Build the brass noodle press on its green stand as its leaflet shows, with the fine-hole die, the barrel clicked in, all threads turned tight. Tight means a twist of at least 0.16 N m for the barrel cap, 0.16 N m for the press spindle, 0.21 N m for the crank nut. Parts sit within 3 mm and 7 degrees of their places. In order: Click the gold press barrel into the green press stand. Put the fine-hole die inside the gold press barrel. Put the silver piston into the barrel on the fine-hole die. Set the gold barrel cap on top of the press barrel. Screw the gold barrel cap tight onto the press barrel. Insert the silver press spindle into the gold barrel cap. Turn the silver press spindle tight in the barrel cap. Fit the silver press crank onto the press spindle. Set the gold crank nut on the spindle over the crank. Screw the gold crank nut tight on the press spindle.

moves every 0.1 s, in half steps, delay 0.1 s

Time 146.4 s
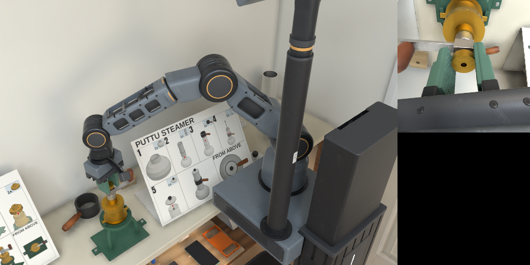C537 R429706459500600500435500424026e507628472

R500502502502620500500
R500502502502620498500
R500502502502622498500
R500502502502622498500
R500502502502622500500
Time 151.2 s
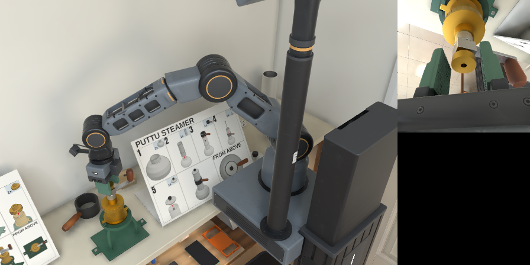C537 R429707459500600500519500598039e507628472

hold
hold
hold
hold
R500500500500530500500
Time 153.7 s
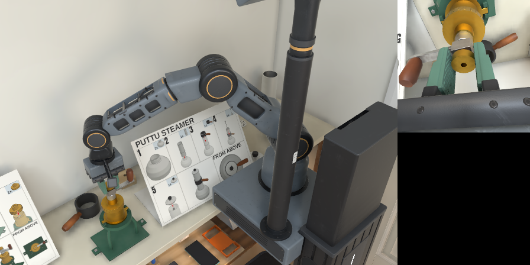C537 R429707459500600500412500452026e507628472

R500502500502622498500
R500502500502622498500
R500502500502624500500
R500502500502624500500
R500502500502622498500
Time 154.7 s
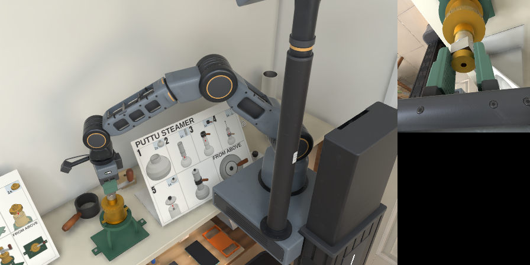C537 R429707459500600500458500591026e507628472

R500502500
hold
hold
hold
R500500500500470500500
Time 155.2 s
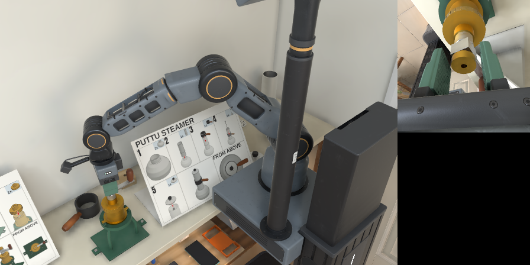C537 R429707459500600500458500591039e507628472

R500498500500422500500
R500498500498388500500
R500498500498378500500
R500500502498376500500
R500500500498376500500
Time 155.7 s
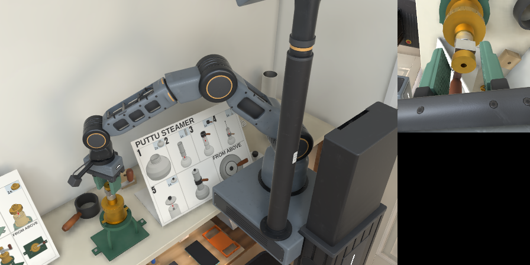C537 R429707459500600500406500534039e507628472

R500500500498376500500
R500498500500376500500
R500500500500376500500
R500500500498378500500
R500500500498378500500
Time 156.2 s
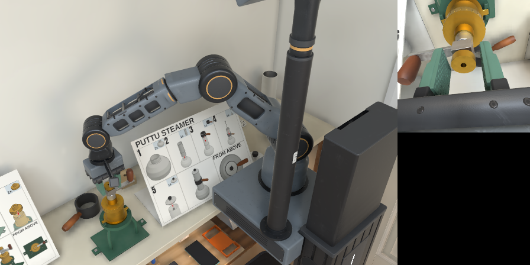C537 R429707459501600500428501430039e507628472

R500498502498376500500
R500500500498376500500
R500500500498378500500
R500500500500378500500
R500500500500376502500
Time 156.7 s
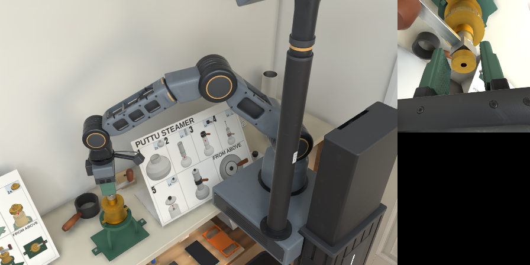C537 R429707459501600500530499405039e507628472

R500500500498376500500
R500500500498378500500
R500500502498378500500
R500500500500378500500
R500498500500378500500
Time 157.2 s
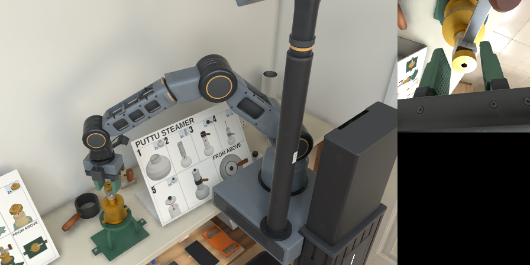C537 R429707459501600500599499485039e507628472

R500500500498376500500
R500500500498376500500
R500500502498376500500
R500500500498378500500
R500500500498378500461
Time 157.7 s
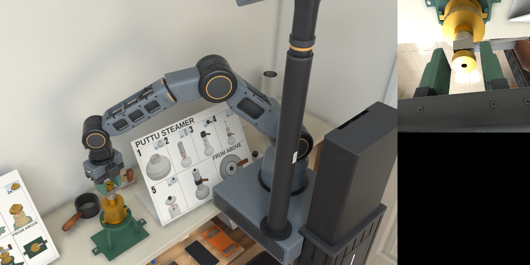C537 R429707459501600500558500582039e506628472

R500500500498408502500
R502500500500454502500
hold
hold
hold
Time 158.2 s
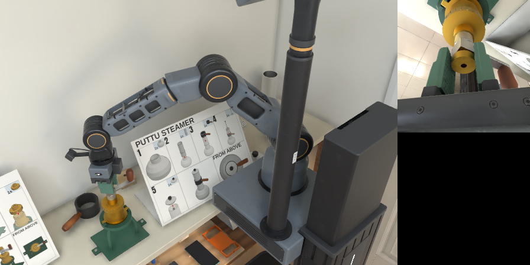C537 R429707459500600500509500600026e507628472

hold
R500500500500532498500
R500500500500578498500
R500500500500612500500
R500500500502622500500
R500500500502622500500
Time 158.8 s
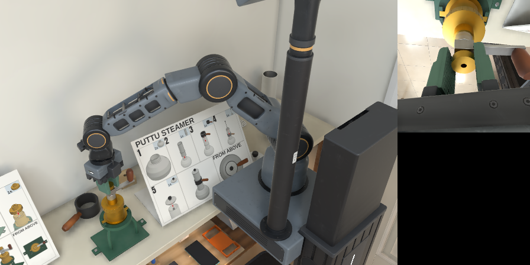C537 R429707459500600500562500579026e507628472

R500500500502624500500
R500500500502624500500
R500500500502624498500
R500500500502624498500
R500500500502624498500
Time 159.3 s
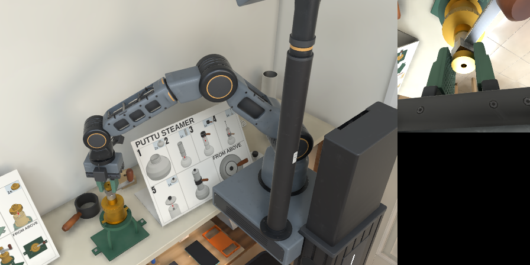C537 R429707459500600500598500479026e507628472

R500500500502622498500
R500500500502622500500
R500500500500622500500
R500500500500624500500
R500500500502624500500
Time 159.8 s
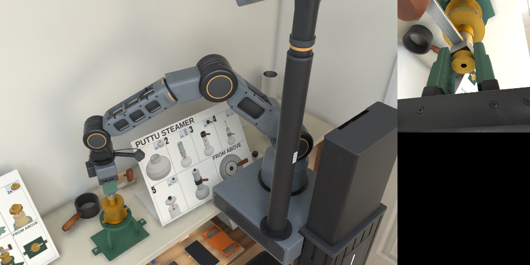C537 R429707459500600500526500403026e507628472

R500500500502624500500
R500500500502622500500
R500500500502624500500
R500500500502624500500
R500500500502624498500
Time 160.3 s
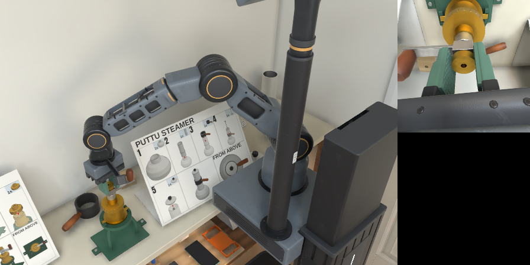C537 R429707459500600500418500443026e507628472

R500500500502622498500
R500500502502622500500
R500500502502624500500
R500500502502624498500
R500500502502624498500
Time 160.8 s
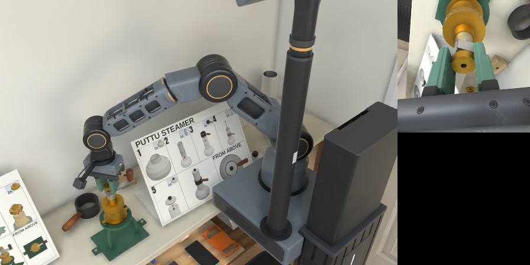C537 R429707459500600500412500548026e507628472

R500500500502622500500
R500500500502592500500
R500500500500544500500
R500500500500512500500
hold
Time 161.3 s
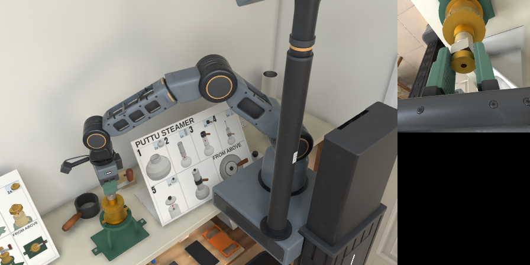C537 R429707459500600500458500591026e507628472

R500500500500500500513
hold
R500502500
hold
hold
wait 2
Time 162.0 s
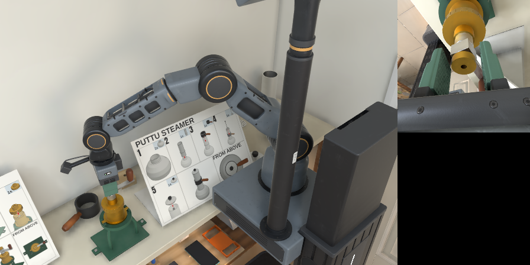C537 R429708459500600500458500591039e506628472

R500498502500470500500
R500498502500422500500
R500498500500388500500
R500498500498378500500
R500500500498376500500
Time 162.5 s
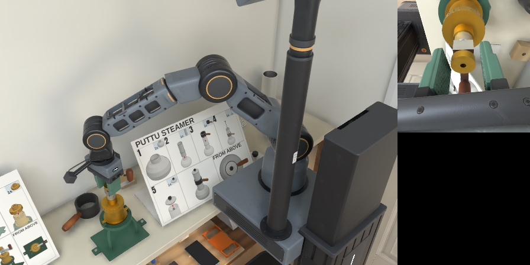C537 R429707459500600500415500553039e507628472

R500500502498376500500
R502500500500376500500
R502500500500376500500
R500500500498378500500
R500500500498378500500
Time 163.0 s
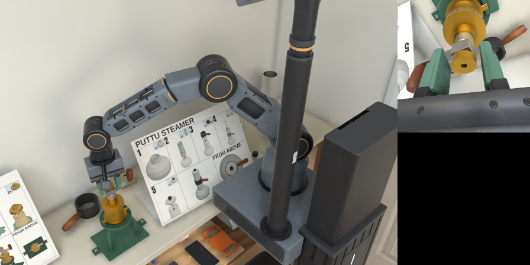C537 R429707459500600500421500439039e507628472

R500500500498376500500
R500498500500376500500
R500498500500378500500
R500500500500376500500
R500500500498376500500
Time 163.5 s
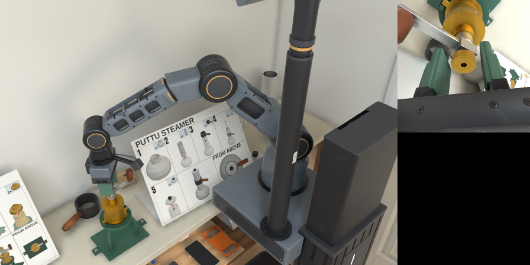C537 R429707459500600500508500400039e507628472

R500500500498378500500
R500500502498378500500
R500500500500376500500
R500500500500376500500
R500500500498376500500
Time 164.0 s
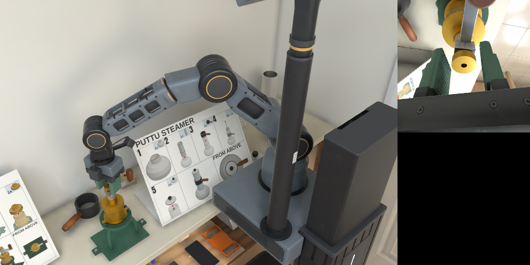C537 R429707459501600500593500464039e507628472

R500500500498378500500
R500500502498378502500
R500500500498378502500
R500500500500376500500
R500500500500376500500
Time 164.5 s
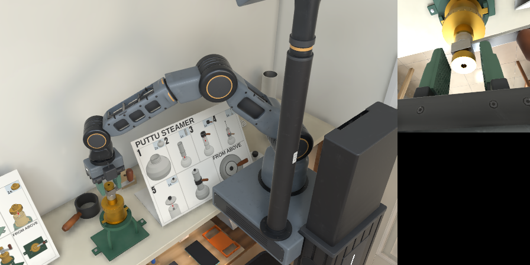C537 R429707459500600500575500567039e507628472

R500500500498378500461
R500498500498408500500
R500498502500456500500
R500500500500488500500
hold
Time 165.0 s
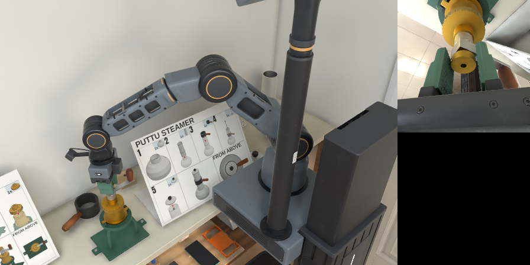C537 R429707459500600500509500600027e506628472

hold
hold
R502500500500530500500
R500500500500576500500
R500502500502608500500
R500502500502618500500
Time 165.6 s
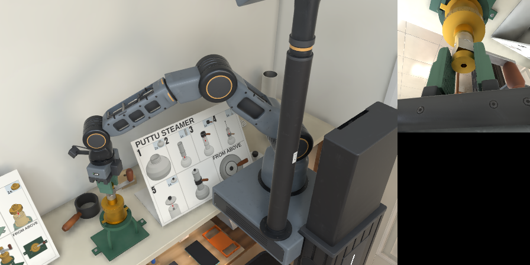C537 R429707459500600500542500591026e506628472

R500502500502620500500
R500500500502620500500
R500500500502620500500
R500500500502620498500
R500500500502620498500
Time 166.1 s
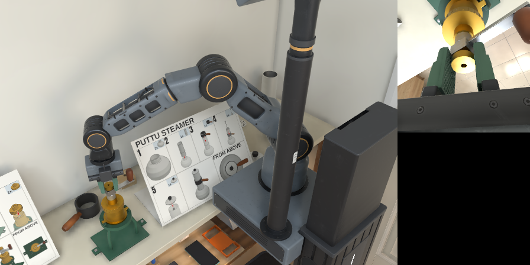C537 R429707459500600500599500517026e507628472

R500500500502618498500
R500500500502618500500
R500500500500620500500
R500500500500620500500
R500500500500620500500
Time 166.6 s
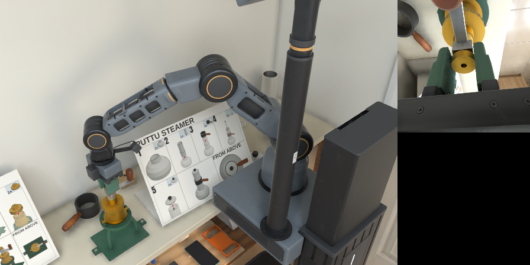C537 R429707459500600500562500422026e507628472

R500500500500620500500
R500500500502620498500
R500500500502620498500
R500500500502618500500
R500500500502620500500
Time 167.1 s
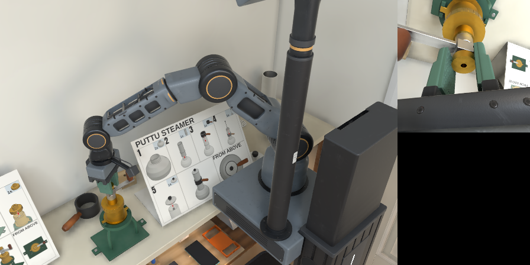C537 R429707459501600500460500408026e507628472

R500500502502620500500
R500500502502620500500
R500500502502620500500
R500500502502620498500
R500500502502620498500
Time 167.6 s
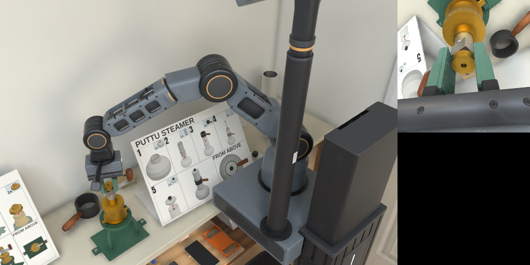C537 R429707459500600500400500491026e507628472

R500500500502604500500
R500500500500580500500
R500500500500562500500
R500500502500556500500
R500500500500540500500
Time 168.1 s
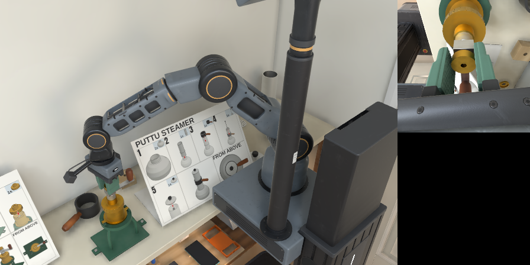C537 R429707459500600500426500567027e507628472

R500500500500522500500
hold
hold
R500500500500502500512
hold
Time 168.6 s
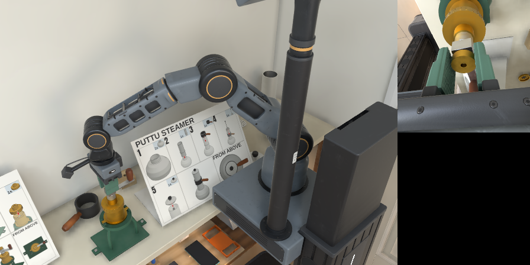C537 R429707459500600500439500579027e507628472

hold
hold
R500498500500500500521
R500484500
R499466496
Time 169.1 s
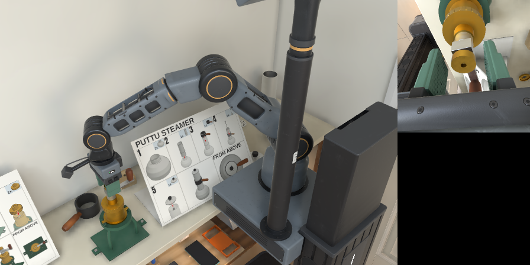C537 R429706459500600500439500579056e507628472

R493438477
R488418458
R485410442
R485420442
R488454456
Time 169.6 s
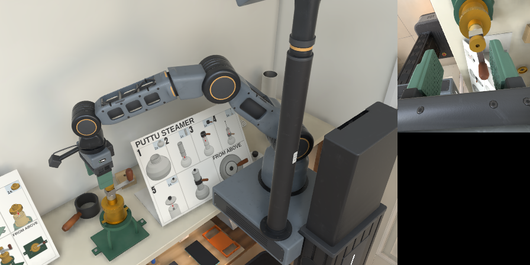C537 R426689450500600500439500579060e508627470

R492488473
hold
R499502496
hold
hold
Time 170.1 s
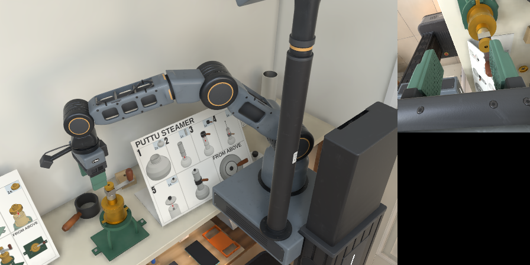C537 R425685445500600500439500579060e506630467

hold
hold
hold
hold
hold
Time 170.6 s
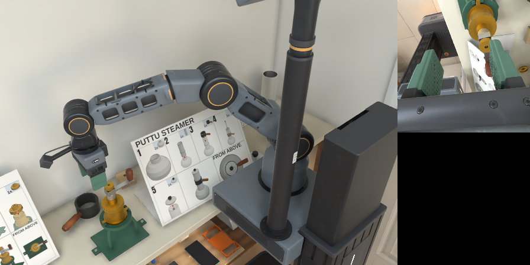C537 R425685445500600500439500579060e506630467

done
